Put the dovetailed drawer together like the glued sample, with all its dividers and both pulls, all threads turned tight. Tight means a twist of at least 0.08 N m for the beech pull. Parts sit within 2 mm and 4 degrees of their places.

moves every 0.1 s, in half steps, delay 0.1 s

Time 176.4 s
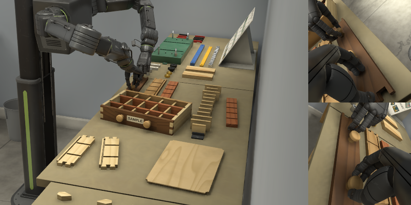C522 R483673722500600499566501575019t512523604i521555605m504555605r491536547l482535542e443603639 L492676764502600506523494597038t513487605i520436605m505436605r492466555l482468550e485598848

R500498500500538498500 Lm500497500
R500498500500538498500
R500498500500536498500
R500498500500528500500t505523492m500489496 Lm500497501
R500498500500520500500
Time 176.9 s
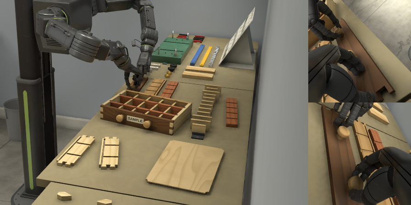C522 R483673722500600500583500555019t510523604i521554605m505556605r491536547l482535542e443609639 L492676764502600506523494597039t513487605i520435605m505435605r492466555l482468550e485598848

R500498500500516500500
R500498500500514500500t507522492 Li501499501
R500498500500512500500
R500498500500512500500
R500498500500512500500
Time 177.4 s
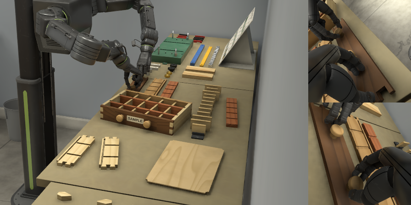C522 R483673722500600500589500545019t511523604i521554605m505556605r491536547l482535542e444611640 L492676764502600506523494597039t513487605i520435605m505435605r492466555l482468550e485598848

R500498500500514500500
R500500500500498500500 L498500500500500500500m501497501
hold
hold
Rt507522493m500489496 L498500500
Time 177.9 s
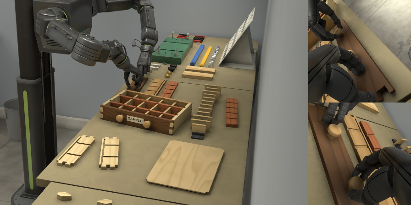C522 R483673722500600500591500542019t511523604i521554605m505556605r491536547l482535542e444612641 L492676764502600505523494597039t513487605i520435606m506435605r492466555l482468550e485598848

hold
Rt505515496i498493498m500493498 Li500499500
Rt500504499i499498499m500498499 Lm500499500
Rt499500500i500501500m500501500 Li499500500
Rt499499500i500502500m500502500
Rt500499500i500502500m500502500 Lm499500500
Rt500498500i500502500m499502500
R498498500t500493499i500506500m500506500r500500501l500500501
R498490500t501494499i500506500m500506500r501497503l500498504 Li500501500
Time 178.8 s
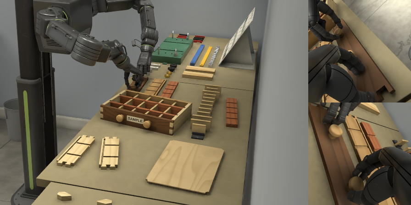C522 R483673722500600500590500543024t511520605i521557605m505559605r491536547l482535542e444612640 L492676764502600506523494597040t513487605i520435606m505434606r492466555l482468550e485598848

R498482500t501496500i499505500m500503500r500498505l500499503 Lm500501500
R498472500m500501500r500499503l501499505
R498466500r500500502
R498466500r500501503l501499503
R498470500l500499502
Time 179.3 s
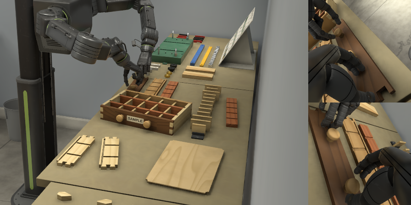C522 R483670722500600500590500543036t512515604i520563605m505564605r491534551l482533548e444609640 L492676764502600506523494597039t513487605i520435606m505435606r492466555l482468550e485598848

Rr500500503l500500501 Li500501499
Rl500500501
hold
Lm501500500
Li500499501
Rt501502500m500499500
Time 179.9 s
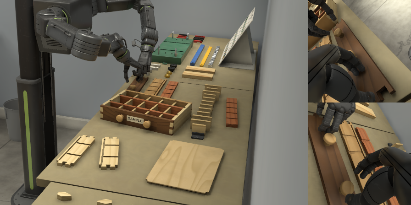C522 R483666722500600500590500543036t512515605i520563605m505564605r492534555l482533550e443607640 L492676764502600506523494597038t513487605i520436605m505435605r492466555l482468550e485598848

R498494498t501506500i500496500m500495500
R500486494500502500500
R505476478500506500500t500505500i500496500m500495500
R515472456500514500500t500504500i500496500m500495500e471472479
R526474425500522500500t500504500i500496500m500495500 L498498500
R535482399500530500500t500504500i500496500m500495500 L498496500
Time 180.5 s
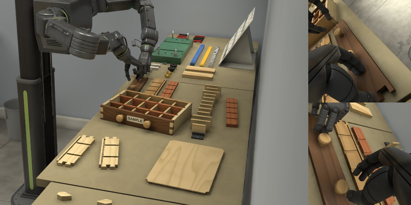C522 R484663719500600500592500540024t513521605i520558605m505557605r492534555l482533550e441605638 L492676764502600506523494597039t513487605i520436606m506435605r492466555l482468550e485598848

R543490379500536500500t500504500i500496500m500495500 L498480500
R546494369500538500500t500505500i500496500m500495500 L498458498
R548496365500540500500t500505500i500496500m500495500 L498436498
R548498363498540500500t500505500i500496500m500495500 L498422500
R548498363498540498500t500505500i500496500m500495500e456494483 L498424500
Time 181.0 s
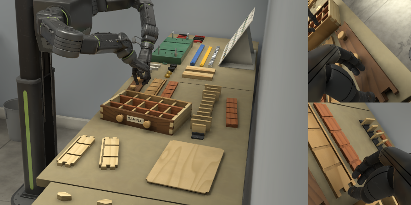C522 R493661696499600501598500517010t513528605i520552605m505550605r492534555l482533550e427603630 L492671764502600506523494597039t513487605i520435606m506435605r492466555l482468550e484596849

R548498363498540498500t500505500i500496500m500495500 L496438500
R548498363498540498500t499505500i500495500m500495500 L498460500
R548500363498540500500t499505500i500495500
R548500365498542500500i500495500
R550498365498542500500t501508497i499497499m500496498 L498498502
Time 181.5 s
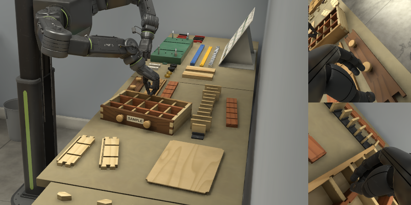C522 R504661668500600500599500489000t513534605i520546605m505543606r492534555l482533550e419602627 L492659763502600506523494597039t513487605i520435606m506435605r492466555l482468550e482591851

R550498365498542500500t502519492i498492497m499491495r500500499l500500498e514496504 Le500500498
R548498365498540500500t502517493i498493497r500500497l501500498e524494507
R548498365498540498500t501512496i499495498m500494497
R550496365498540498500t500502499i499498499m502500500l501501498
R550498365498540498500r500500498l501500498
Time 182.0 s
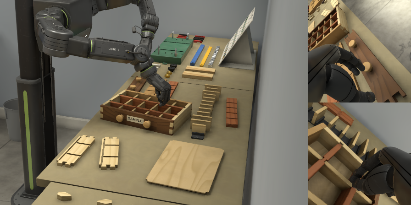C522 R515661640499600501592501461000t513540603i520544605m503539604r492534553l482533548e421602628 L492659764502600506523494597039t513487605i520435606m506435605r492466555l482468550e481591851

R550498367498540500500t499500499i500498499r500500498l500500498
R549496373498540500500t499502499r500501498l500501499
R543496383498536498500m499500500r500501499
R536498407498530498500
R526498433498522498500t499502499
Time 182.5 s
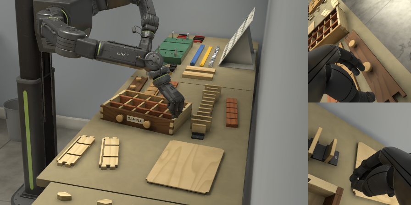C522 R525660613499600501578501437000t514538604i521545605m505540605r492535550l482534546e432603633 L492659763502600506523494597039t513487605i520435606m506435605r492466555l482468550e481591851

R515500462
R508498482
hold
R500498500498502500500
hold
